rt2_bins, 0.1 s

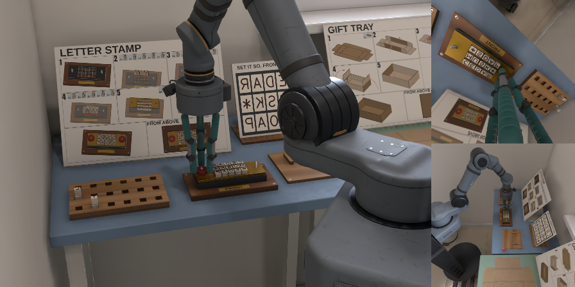R 521 -196 60, 1 -1 -100, -51 86 -1, 26. Base. Camera -56 813 658, 43 -80 -43, -89 -46 -2

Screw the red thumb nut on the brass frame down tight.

0 128 128 128 128 128 128 178 128 128 128
